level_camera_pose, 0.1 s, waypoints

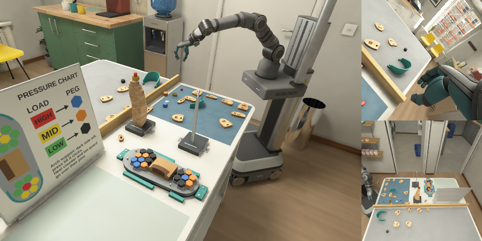R 31 434 1211, -6 100 5, -91 -7 40, 26, tips 13 20 105, 18 59 106, 4 59 106. Base. Camera 596, 4 58 82, 100 -7 0
R508609553494600505409493540026t500500500i500500500m500500500 B500500500

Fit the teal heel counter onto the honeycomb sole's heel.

R508608553494600505409493541027 B523473531
